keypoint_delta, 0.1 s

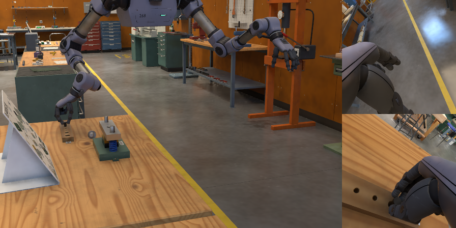R -522 523 1943, 0 100 0, -99 0 -13, 13, tips 15 32 125, 22 60 126, 5 60 125, -11 40 66, -27 38 59. L 530 279 1995, 0 100 0, -49 0 87, 96, tips 15 12 123, 26 -105 124, 5 -106 125, -16 -106 122, -40 -102 103. Base. Camera 571, 0 25 97, 100 1 0

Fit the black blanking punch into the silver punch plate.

R500500500487500498513500502t500502499i500499499m500499499r500500499l500499500 L500500500 B500500500
